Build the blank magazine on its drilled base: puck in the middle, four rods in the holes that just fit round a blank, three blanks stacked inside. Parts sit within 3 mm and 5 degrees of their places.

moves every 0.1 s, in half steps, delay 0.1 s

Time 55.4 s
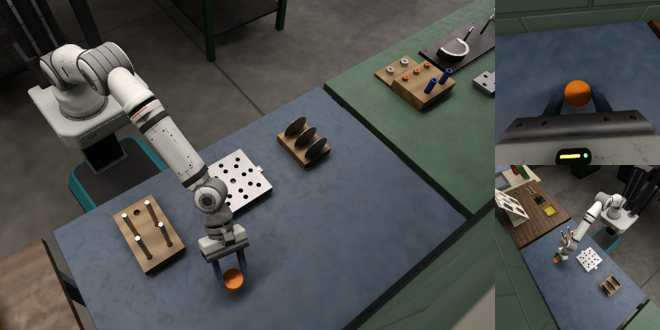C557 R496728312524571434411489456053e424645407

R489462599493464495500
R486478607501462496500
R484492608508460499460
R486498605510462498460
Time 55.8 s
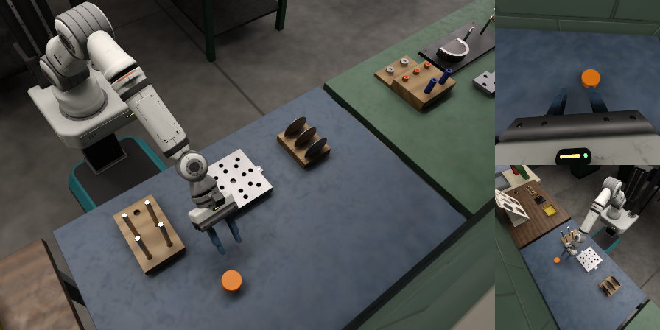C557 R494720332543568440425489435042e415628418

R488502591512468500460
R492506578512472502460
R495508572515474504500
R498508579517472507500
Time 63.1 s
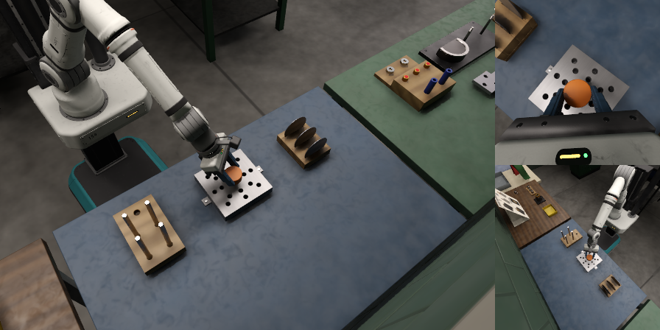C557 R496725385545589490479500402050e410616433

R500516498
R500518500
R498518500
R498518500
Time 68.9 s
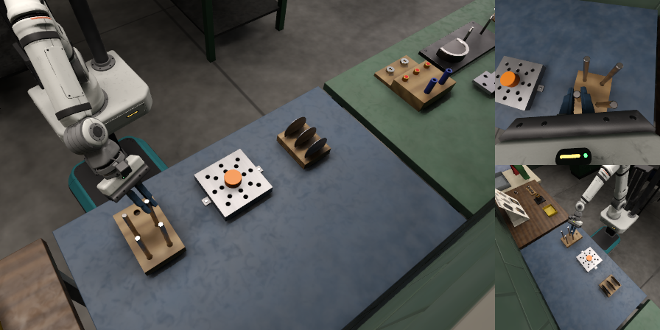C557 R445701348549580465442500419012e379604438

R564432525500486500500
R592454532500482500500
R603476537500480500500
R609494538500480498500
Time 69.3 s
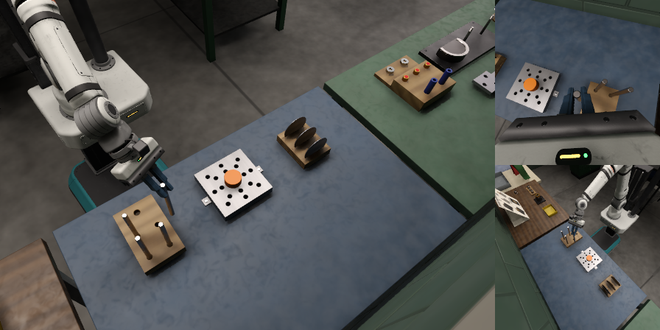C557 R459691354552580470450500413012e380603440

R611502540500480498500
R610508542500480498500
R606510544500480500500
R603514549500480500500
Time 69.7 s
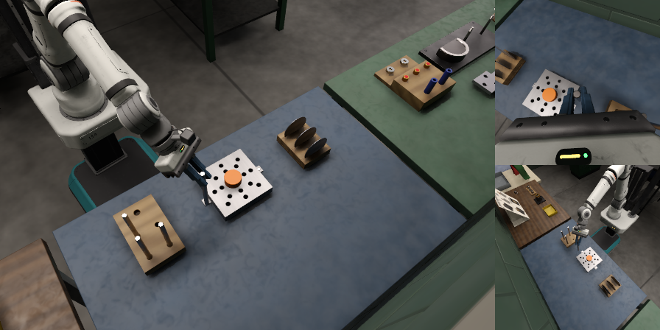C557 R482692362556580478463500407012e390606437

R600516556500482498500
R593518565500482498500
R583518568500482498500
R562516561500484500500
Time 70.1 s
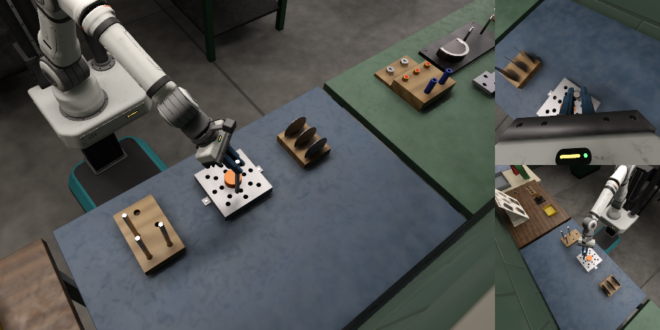C557 R505696376559580486477500403012e403612436

R539514547500488500500
R518506526
hold
hold
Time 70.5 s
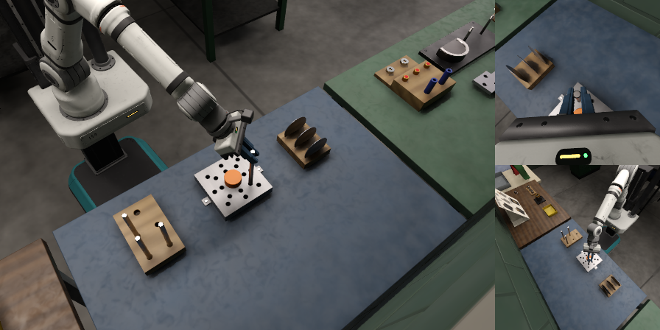C557 R510698382559580489482500402012e406613437

R498498500
hold
hold
R500504500
R500510502
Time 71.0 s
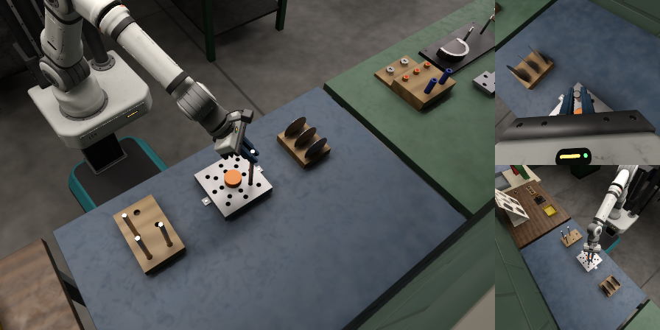C557 R510698382559580489482500402012e406613437

R498516502
R498520500
R498530500
R500538500
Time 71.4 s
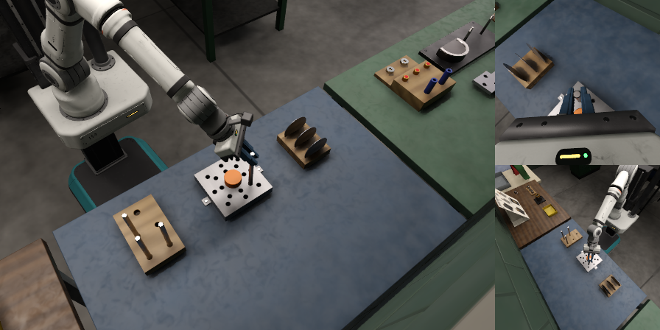C557 R510702382559580489482500402012e407613437

R500526500
hold
R498500500
hold
R500502500500500500514
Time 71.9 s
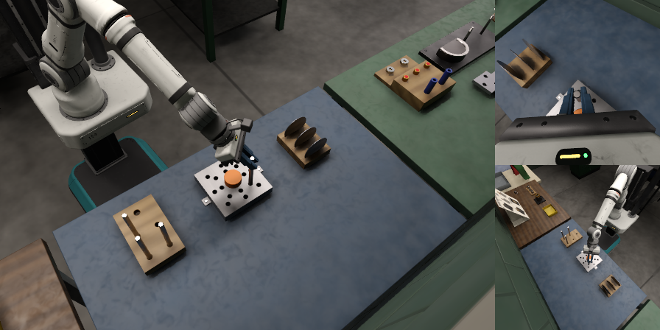C557 R510706382559580489482500402012e408614435

R500502500500500500510
hold
hold
R496496501500500500507
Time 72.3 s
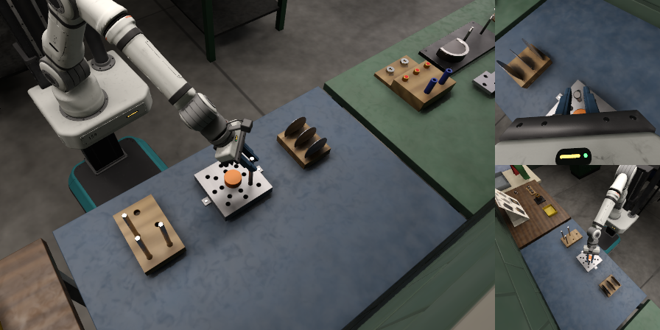C557 R510706382559580489482500402022e408615435

R488478502
R474458502500500500507
R448444490500506500500
R425448473500512500500
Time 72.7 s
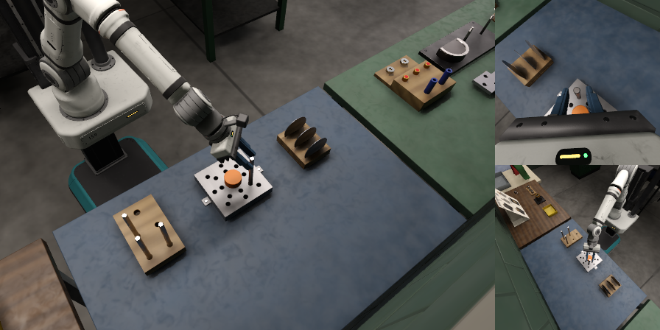C557 R506701382560580489482500402033e405612437

R414460454500518500500
R410474441500520500500
R411488433500520500500
R412498430500518502505
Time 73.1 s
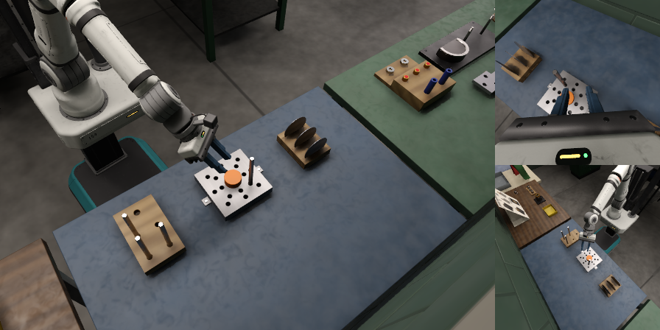C557 R488693372558579481469500405033e394607440

R414504428500518502500
R414508426500520500500
R414506424500520500500
R416506426500520500497
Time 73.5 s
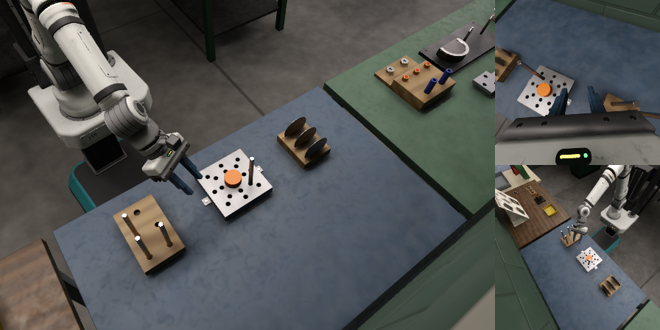C557 R470694357555579474457500410038e387605438

R416506428500520500500
R419508433498520502500
R435506445498516502500
R455504460500510500500
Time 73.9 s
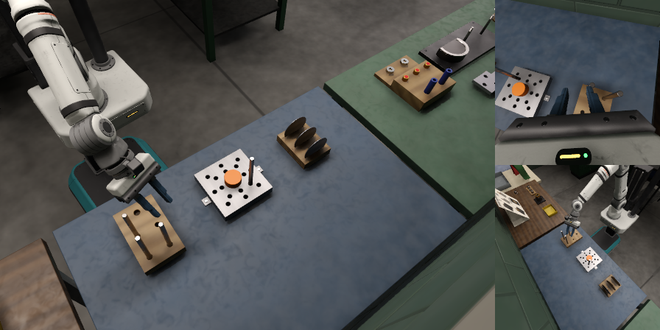C557 R453695343551580466445500417035e382605434

R477502479500506500500
R491500493
hold
hold
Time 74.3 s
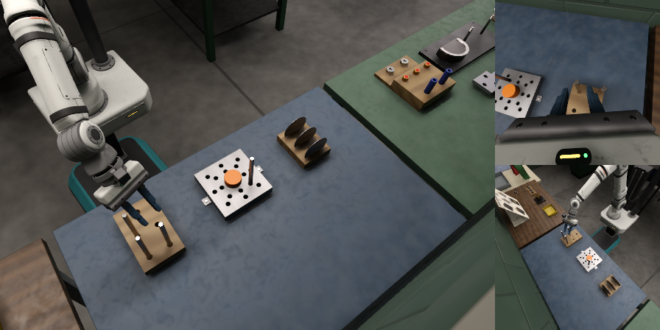C557 R449696339549579465442500419035e381606433

R513522490500500500503
R526544482500500500490
R533554479
R528544482
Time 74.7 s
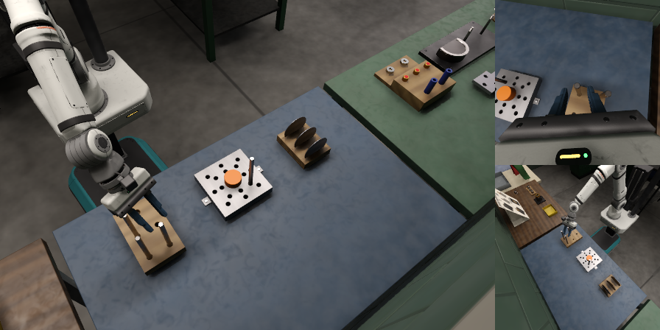C557 R452702336549580465442500419038e384608429

R515526490
hold
hold
R500498502500500500476
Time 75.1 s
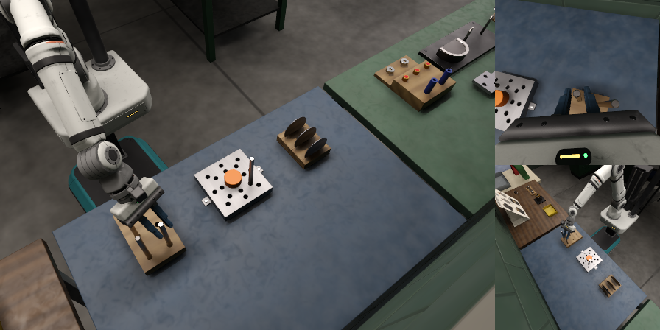C557 R455707334549580465442500419025e387611424

hold
hold
R500500500
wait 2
R500472500
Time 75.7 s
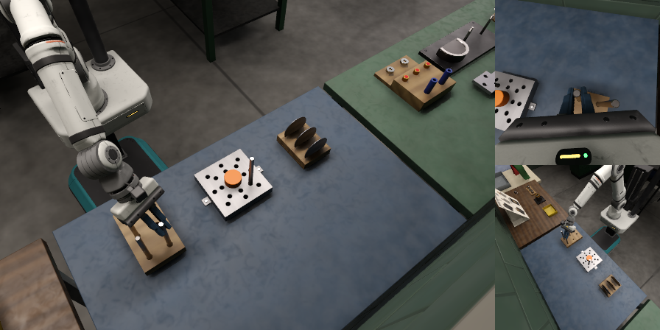C557 R455706334549580465442500419012e387611424

R503444504500498500500
R512426528498492500500
R525432557500486500500
R536448579500482500500
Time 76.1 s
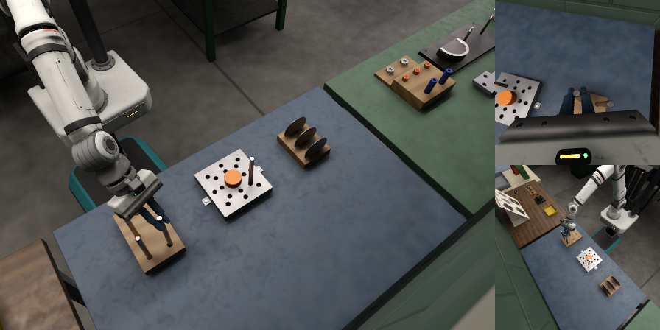C557 R456697336550580466444500417012e385608429

R542470591500482500500
R545488596500482498500
R545496598500482498500
R543502599500480500500
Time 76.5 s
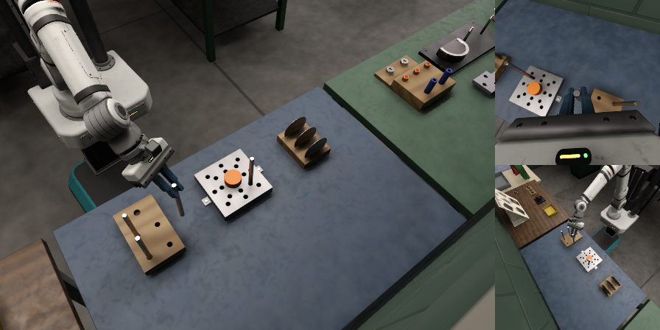C557 R465690354554579472454500411012e383604439

R543506599502480500500
R549508596502480500500
R553510593500482500500
R560512588500482500500
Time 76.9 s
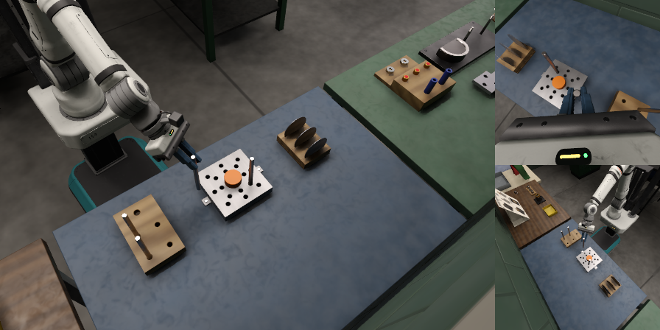C557 R474691375557579480467500406012e383602446

R565514583502482500500
R573518570502482500500
R578520557500482500500
R569520538500486500500
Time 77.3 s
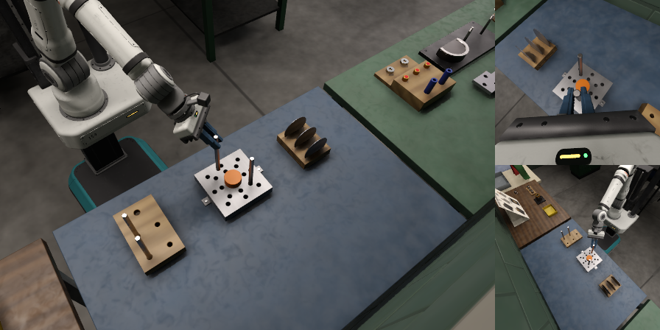C557 R488695392559580488479500402012e388603448

R550514521500490498500
R526506508
hold
hold
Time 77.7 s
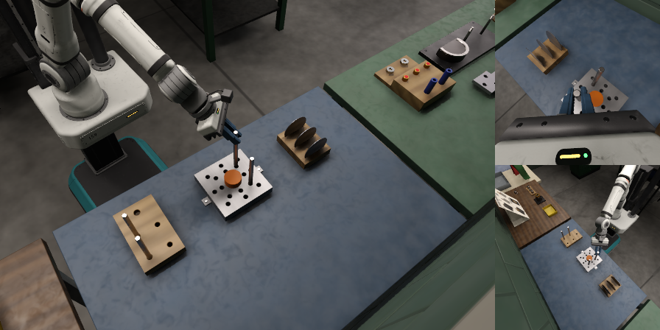C557 R499698397560579492487500401012e395606446

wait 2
R500500500
R500504500
R500508500
R498514500
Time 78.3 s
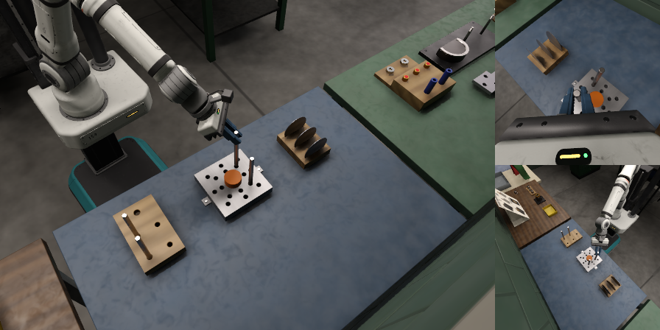C557 R499698397560579492487500401012e395606446

R498516500
R500524500
R500534500
R500534500
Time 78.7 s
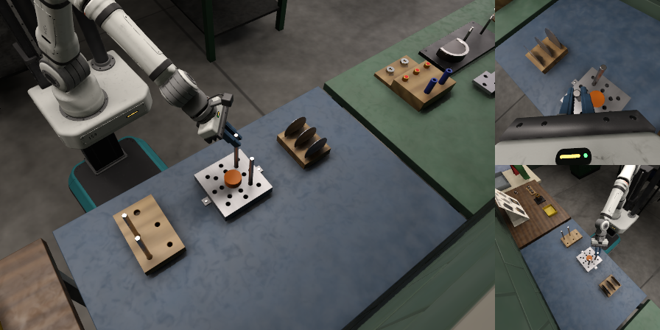C557 R499702397560579492487500401012e397607445

hold
R498502500
hold
hold
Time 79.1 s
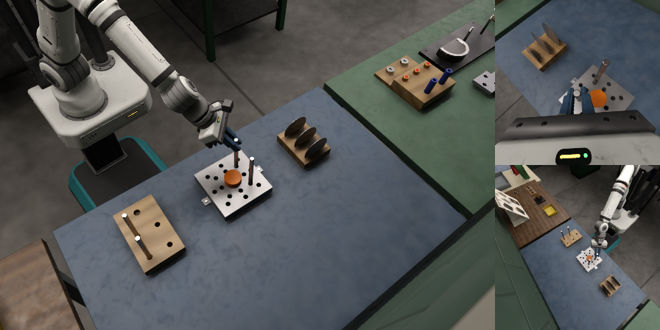C557 R499706397561579492487500401012e399607444

R500502500500498502514
R500502500500498502510
hold
hold
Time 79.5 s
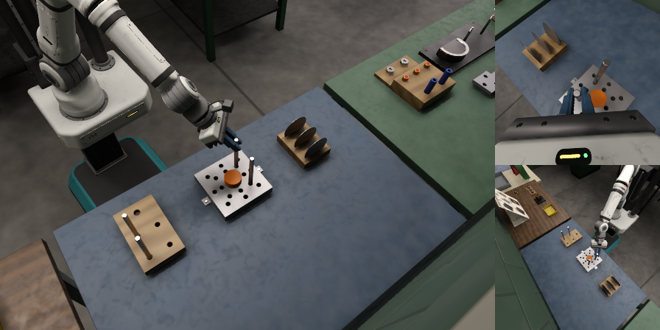C557 R499707397560580493488500401019e399608444

hold
hold
R492486501500500500508
R480466503
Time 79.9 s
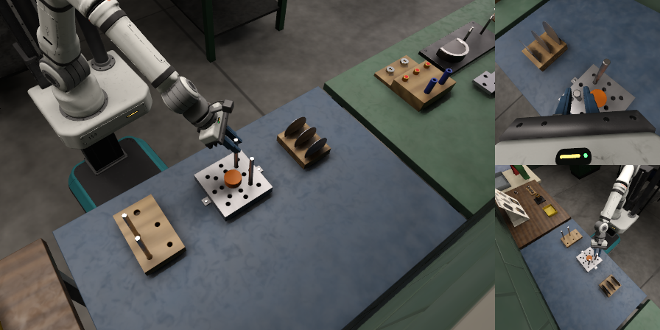C557 R499707397560580492488500401022e399608444

R461448494500504500510
R438440479500512500500
R421450459500518500500
R412470443500522500500
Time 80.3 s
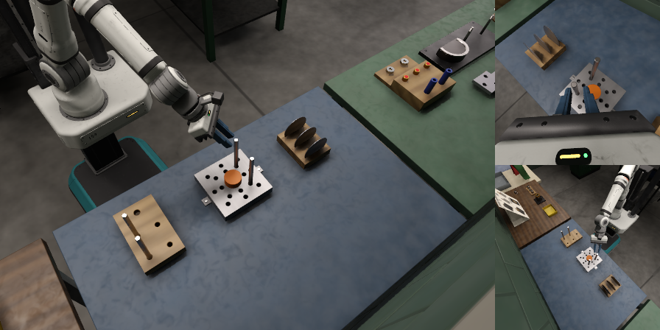C557 R491698396560580490484500401026e390604448

R412488430500522500500
R412498425500522500500
R412502425500524502500
R412504425500524502500
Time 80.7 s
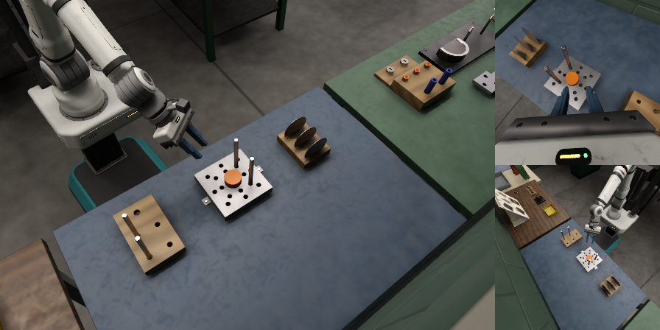C557 R473693382558579481469500405032e380601450

R414506424500524502505
R411506423500524500500
R411506423498524500500
R410508425498522502497
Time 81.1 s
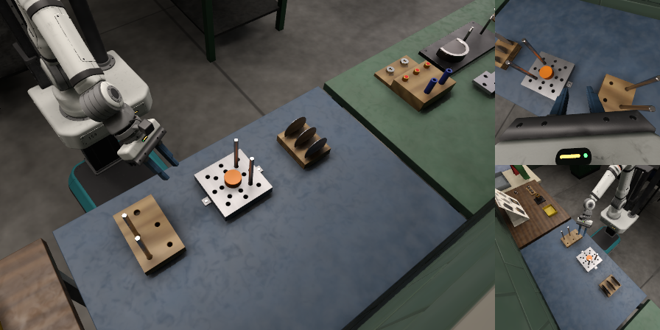C557 R454694367554580472453501412037e376601449

R410508427500522502500
R410506429500524500500
R422506437500520500500
R440504453500516502500
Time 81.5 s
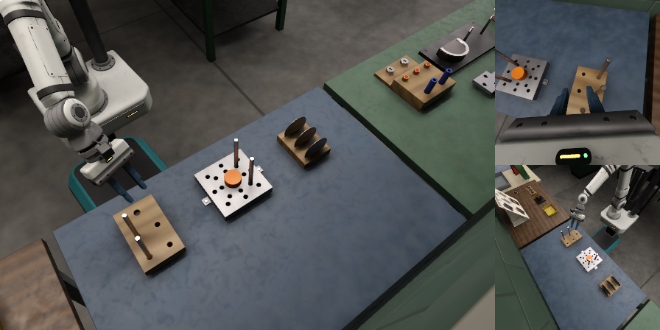C557 R433695350548579463438501422034e373601444

R463504469498510502500
R484500486
R495500497
R500500500
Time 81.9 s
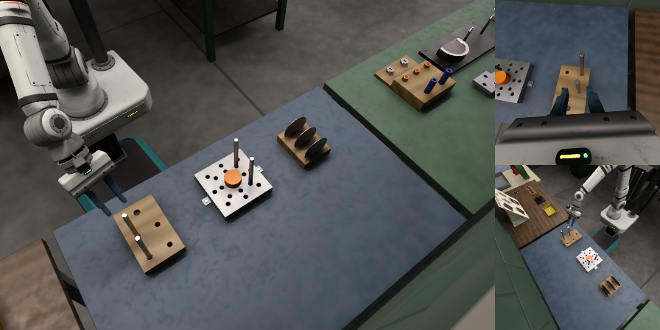C557 R427696345545580460434500425034e372601443

hold
R507510495500500500503
R520530485
R529546477500500500490
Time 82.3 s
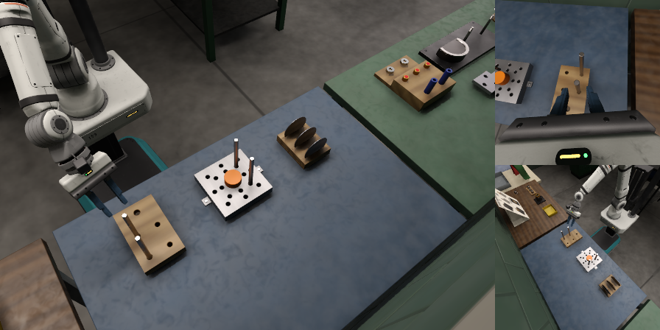C557 R427697344545580460434500425034e372602442

R529548477
R520534485
R509516493
hold
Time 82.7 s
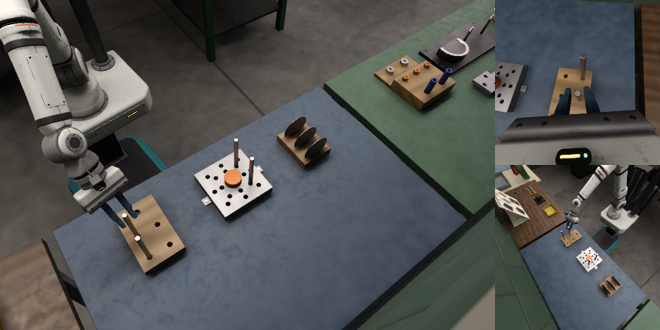C557 R433706340545580460434500425024e377605434

hold
R498500500500500500476
R500500500
hold
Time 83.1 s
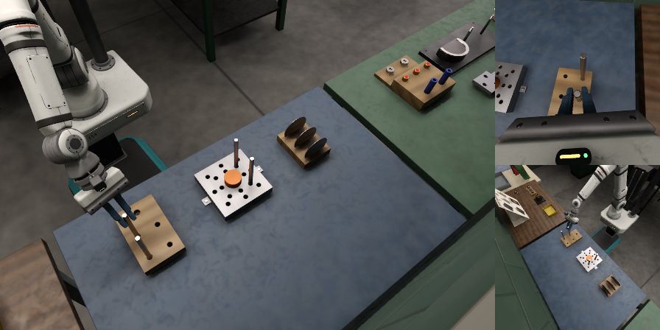C557 R432706340545580460434500425013e377605433

hold
hold
hold
R500472500
R504444501
